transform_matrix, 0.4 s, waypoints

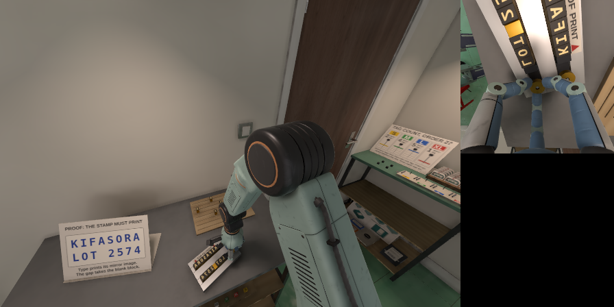R 372 49 37, -1 0 -100, 89 -46 -1, 19, tips 0 -18 146, 16 8 146, -15 8 146. Base. Camera 54 178 726, 80 -31 -52, -36 -93 0
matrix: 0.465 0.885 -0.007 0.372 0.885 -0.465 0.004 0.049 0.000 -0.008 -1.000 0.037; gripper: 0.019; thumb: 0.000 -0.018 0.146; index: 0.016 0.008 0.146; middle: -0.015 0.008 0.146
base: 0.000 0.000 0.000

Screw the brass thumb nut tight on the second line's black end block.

matrix: 0.968 0.251 -0.007 0.371 0.251 -0.968 0.005 0.049 -0.005 -0.007 -1.000 0.037; gripper: 0.004; thumb: 0.000 -0.008 0.142; index: 0.002 0.002 0.139; middle: -0.003 0.001 0.140
